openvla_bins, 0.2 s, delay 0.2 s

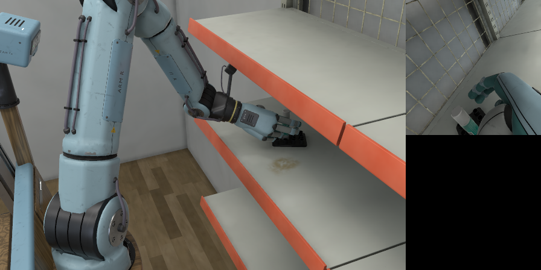R 217 -35 1096, 75 11 66, 58 39 -72, 61, tips 15 6 124, 24 83 125, 7 83 125, -10 40 66, -22 40 59. Camera 588, -5 -87 -49

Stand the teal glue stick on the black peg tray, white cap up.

125 128 128 128 128 128 153 128 129 128 128 128 128 128 128 128 128 128 128 128 128 128
